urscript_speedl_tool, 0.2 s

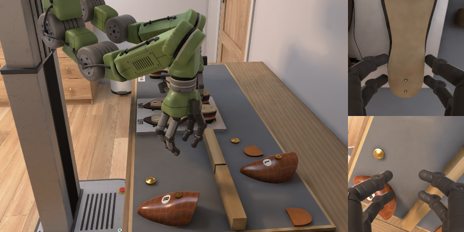R 21 441 667, -1 100 0, 79 1 61, 38, tips 19 -27 147, 18 27 146, -18 27 147, -18 -27 147. L 78 492 1083, 6 100 1, -8 -1 100, 52, tips 19 35 146, 18 -33 146, -18 -36 147, -18 37 147. Base. Camera 565, 0 48 88, 100 -1 0

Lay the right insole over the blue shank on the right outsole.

speedl(in_tool([-0.041, 0.266, 0.003, -0.01, -0.02, -0.54]), a=5) # right
rq_move(179) # right
set_thumb([0.000, 0.000, 0.000]) # right
set_index([0.000, 0.000, 0.000]) # right
set_middle([0.000, 0.000, 0.000]) # right
set_ring([0.000, 0.000, 0.000]) # right
speedl(in_tool([0.000, 0.000, 0.000, 0.00, 0.00, 0.00]), a=5) # left
rq_move(132) # left
set_thumb([0.000, 0.025, 0.000]) # left
set_index([0.000, -0.030, 0.000]) # left
set_middle([0.000, -0.025, 0.000]) # left
set_ring([0.000, 0.020, 0.000]) # left
set_base([0.000, 0.000, 0.00])
